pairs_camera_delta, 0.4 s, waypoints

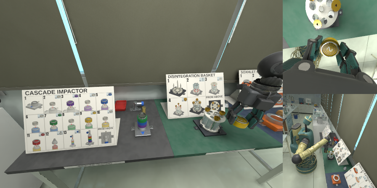R 426 112 408, 1 86 51, 93 18 -31, 53. Base. Camera 472, 0 -86 -51

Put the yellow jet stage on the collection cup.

position x=-27 y=-9 z=-5 rotation rx=+0.0 ry=+1.6 rz=+1.6 grip=-8 | base forward=+0 left=+0 turn_left=+0.0
